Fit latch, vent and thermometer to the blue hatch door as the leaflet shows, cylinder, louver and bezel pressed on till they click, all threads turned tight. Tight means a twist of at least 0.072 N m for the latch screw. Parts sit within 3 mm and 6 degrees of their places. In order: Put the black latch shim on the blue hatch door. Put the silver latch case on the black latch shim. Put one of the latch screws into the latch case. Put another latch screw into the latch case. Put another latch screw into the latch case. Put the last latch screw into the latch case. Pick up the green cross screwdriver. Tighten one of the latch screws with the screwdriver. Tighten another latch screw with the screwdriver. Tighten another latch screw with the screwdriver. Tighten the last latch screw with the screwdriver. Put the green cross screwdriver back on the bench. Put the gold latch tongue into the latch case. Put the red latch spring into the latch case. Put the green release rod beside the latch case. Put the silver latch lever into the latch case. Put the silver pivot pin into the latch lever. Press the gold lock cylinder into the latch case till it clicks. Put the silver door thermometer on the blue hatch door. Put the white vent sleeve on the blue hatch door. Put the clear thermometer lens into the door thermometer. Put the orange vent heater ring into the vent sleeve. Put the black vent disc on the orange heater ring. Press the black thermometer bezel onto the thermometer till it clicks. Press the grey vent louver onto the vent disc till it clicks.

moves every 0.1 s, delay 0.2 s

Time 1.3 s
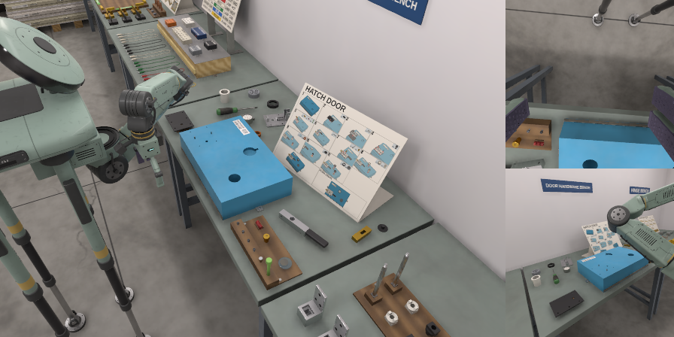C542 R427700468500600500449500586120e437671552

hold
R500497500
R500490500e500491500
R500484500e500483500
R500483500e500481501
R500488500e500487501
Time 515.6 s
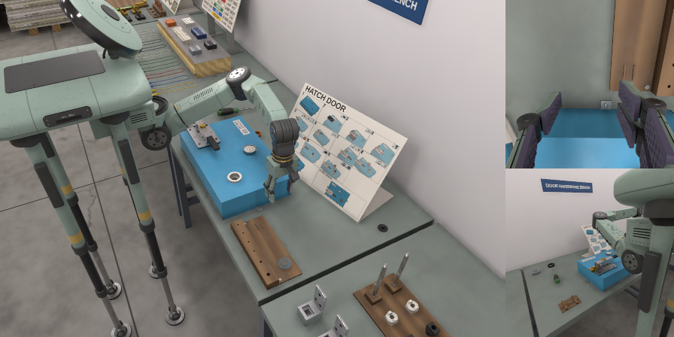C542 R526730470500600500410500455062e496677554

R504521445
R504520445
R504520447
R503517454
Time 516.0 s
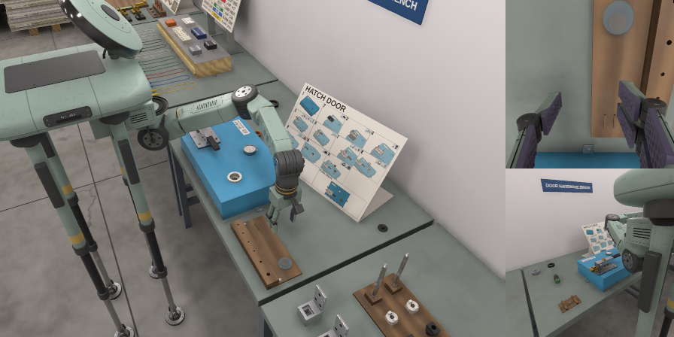C542 R527738448499600501410500455062e500681537

R502514463
R502509476
R501506484
R501503493
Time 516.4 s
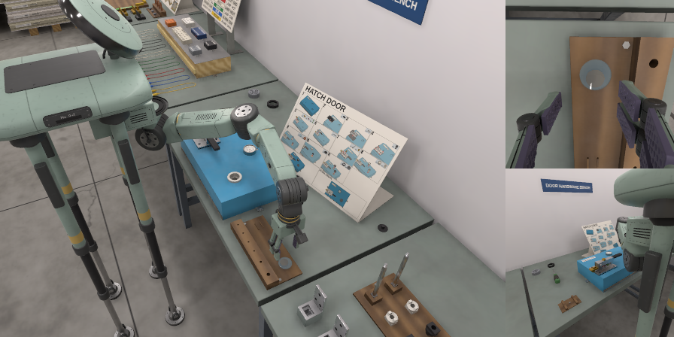C542 R528745429499600501411500455062e499688514

R501501498
hold
hold
R500506500
R500513499
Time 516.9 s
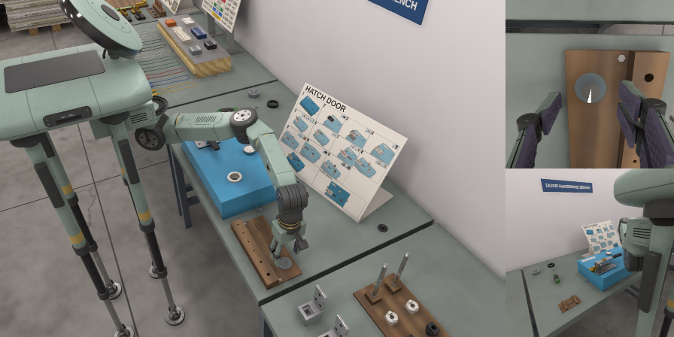C542 R528746427500600500410500455062e498688512

R499517499500501500500
R499515500
R500511500
R500507500
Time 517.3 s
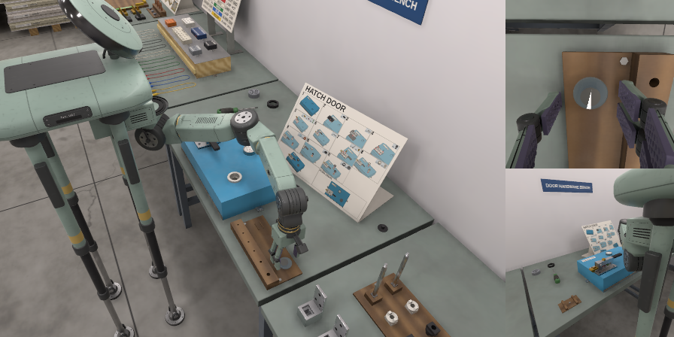C542 R528752427500600500410500456062e499691513

R500504500
hold
hold
R500500500500500500473
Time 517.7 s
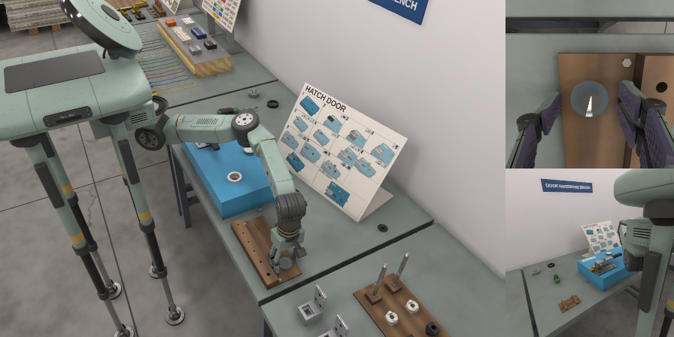C542 R528754427500600500410500456062e499692513

hold
hold
hold
hold
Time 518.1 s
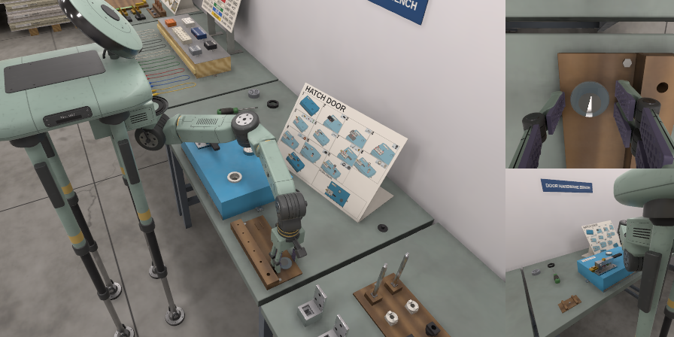C542 R528754427500600500410500456047e499692513

hold
hold
R500500500500500500493
R500496500500500500504
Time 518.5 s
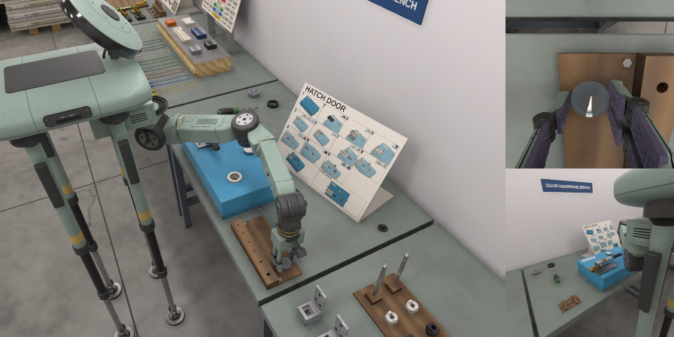C542 R528754427500600500410500456041e499692513

R500487500
R500482500
R500484500
R500489500
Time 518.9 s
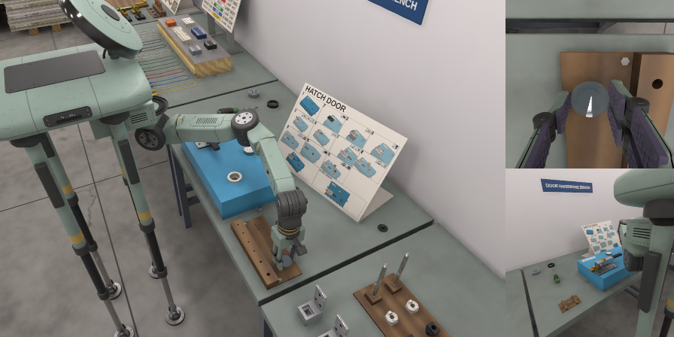C542 R528751427500600500410500456041e499691513

hold
hold
hold
R500491501
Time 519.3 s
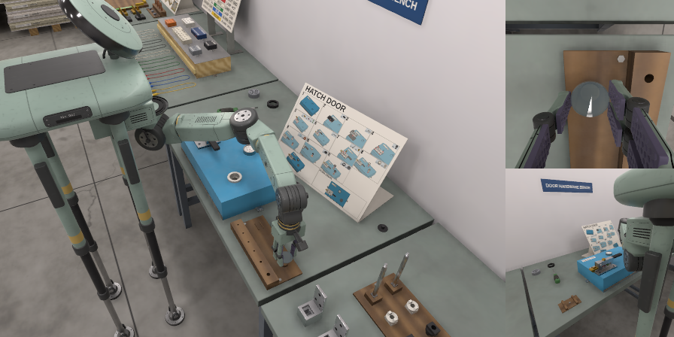C542 R528747427500600500410500456041e499689512

R499481505
R495474518500499500500
R492474533500498500500
R489481546500497500500
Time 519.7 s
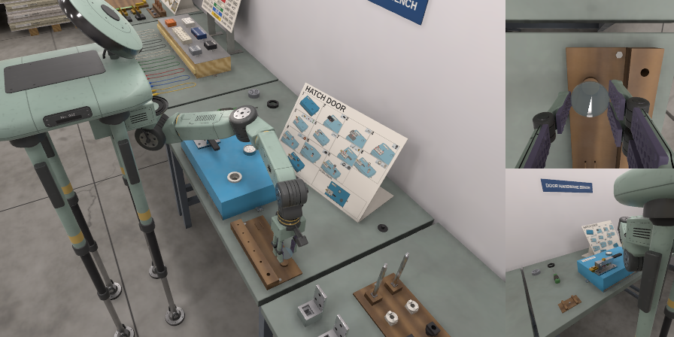C542 R527740430500600500410500456041e498685516

R487489553501496501500
R486493557501496502500
R486495556501496502500e495495556
R486494557501496501500e495506557
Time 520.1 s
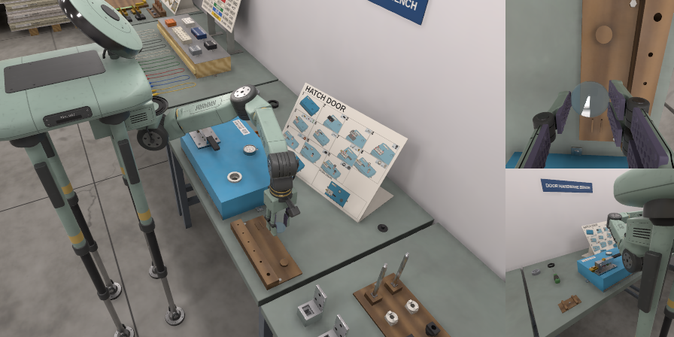C542 R522734452501600500413501451040e499678539

R486494557501496501500e492508555
R486494557501496501500
R486494556501496501500
R486494556501496501500
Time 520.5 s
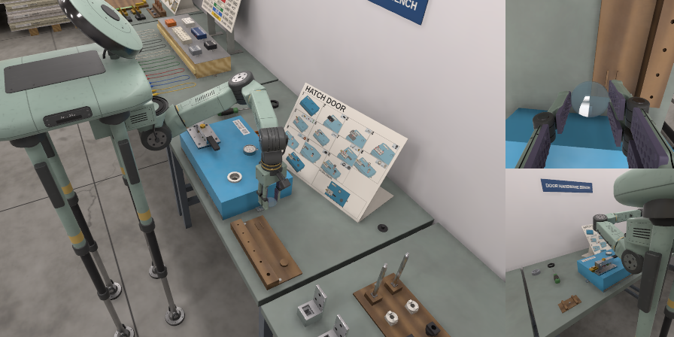C542 R516731477501600500416501446040e495679564

R486494557501496501500
R486494557501496501500
R486494555500497501500
R486494556500497501500
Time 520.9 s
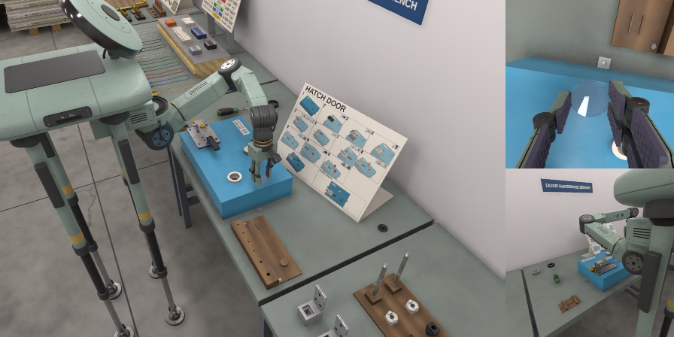C542 R511729498501600500419501442040e486679581

R486494555501496501500e459501540
R486494557501496501500e456503538
R487495554501496501500e457506534
R489500546501497501500
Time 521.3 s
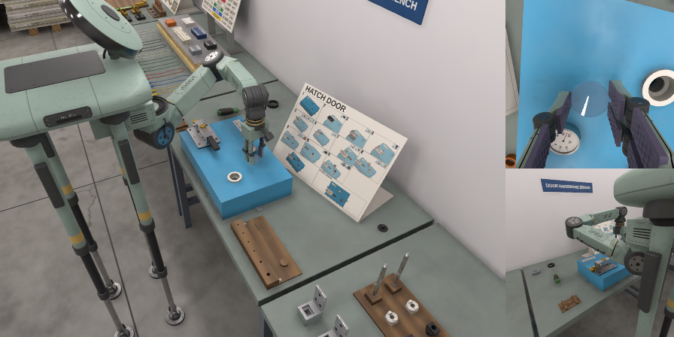C542 R504726525500600500422501437040e465680605

R491505534501498501500
R495509518
R499510508
R500507502
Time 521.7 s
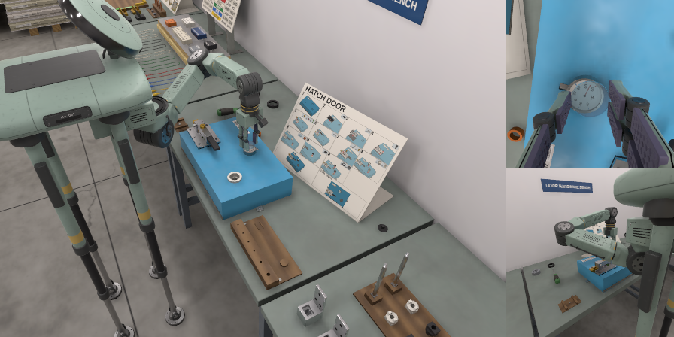C542 R501727541500600501425500434040e453684614

hold
hold
hold
R501501501
R501502502500499500500
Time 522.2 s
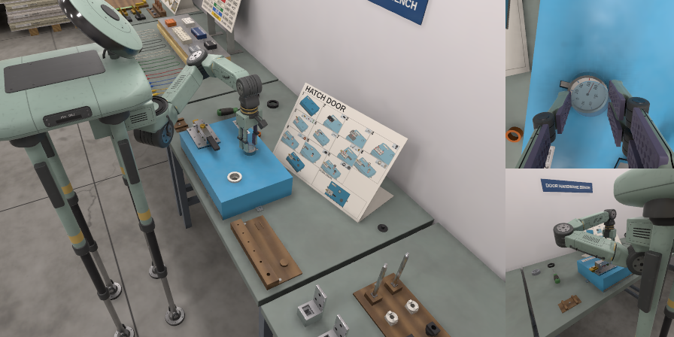C542 R501729541500600501425500434040e452685615

R501504502
R501505501
R500505500
R500505500
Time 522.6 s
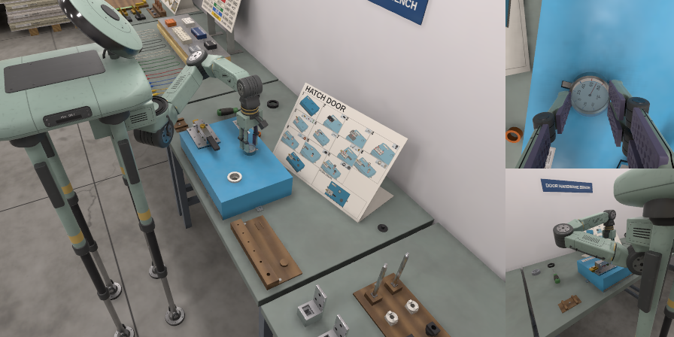C542 R501731542499600501425500434040e452686615

R500505500
R500505501
R500500500
hold
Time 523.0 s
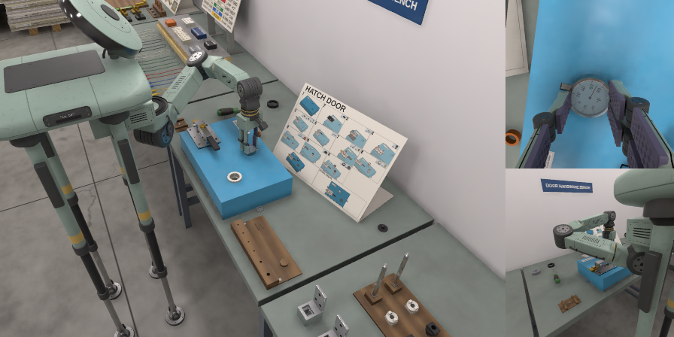C542 R501732542500600501425500434040e452687616

hold
hold
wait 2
R500500501500500500512
hold
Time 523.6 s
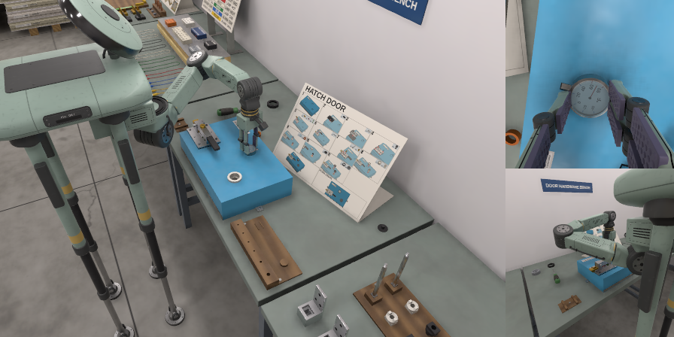C542 R501732542499600501425500434040e452687615

hold
hold
hold
hold
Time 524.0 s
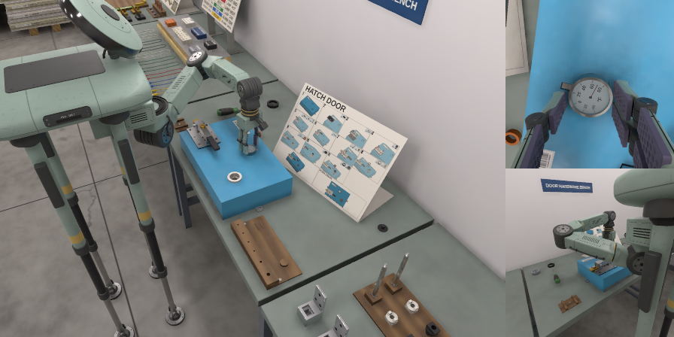C542 R501732542499600501425500434053e452687615

R499496500
R499487500
R501484509500496500500
R504487525500490500500
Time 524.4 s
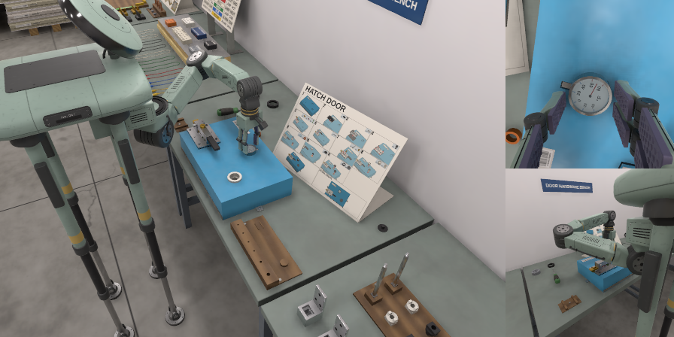C542 R501729542500600501425500434053e452685615

R506491540499484500500
R506493549499480500500e463494511
R506495552500479500500e462485506
R507494554501478500500e467487504
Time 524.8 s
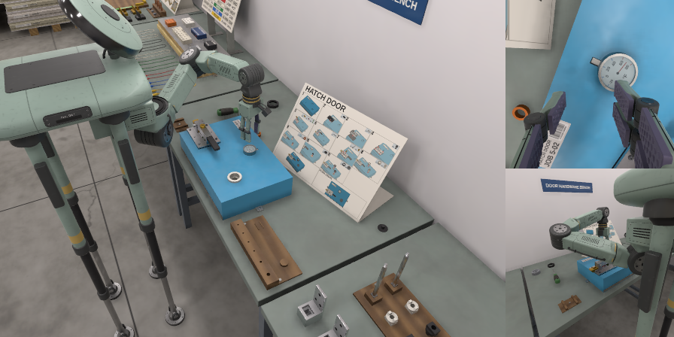C542 R503725558499600500442499419053e440684619

R507496554501478499500
R507500554500476499500
R507509550500477500500
R506519542501480500500
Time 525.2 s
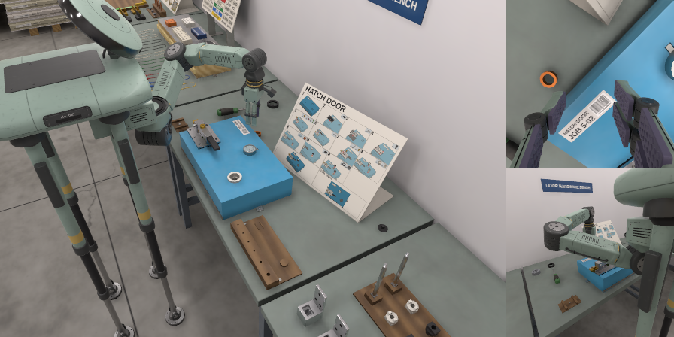C542 R506723582500600499473499404053e427681621

R505529533501486499500
R503536522
R502537511501499500500
R501534504
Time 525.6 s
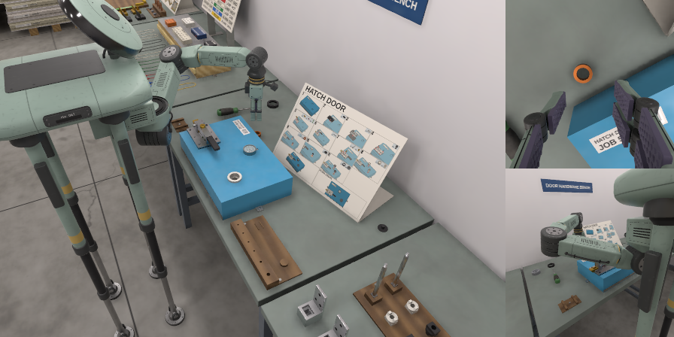C542 R508735597500600499494499400053e423687624

R501527500
R500519499
R500510499
R500504500
